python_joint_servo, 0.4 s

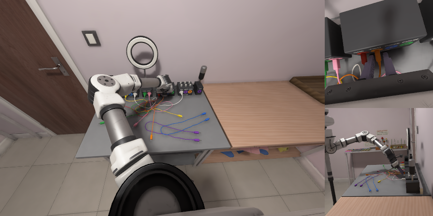R joints -32 105 115 90 106 49 -68, 907 -80 850, 53 -2 -85, -3 -100 0, 23. Torso joints 621. Base. Camera 249 -7 1412, 67 -6 -74, -9 -100 0
arm.servo_j([-0.563, 1.827, 2.007, 1.574, 1.855, 0.849, -1.183])
arm.gripper.move(0.023)
torso.move(0.621)
base.move(0.000, 0.000, 0.000)

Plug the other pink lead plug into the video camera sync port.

arm.servo_j([-0.584, 1.848, 1.998, 1.614, 1.858, 0.860, -1.208])
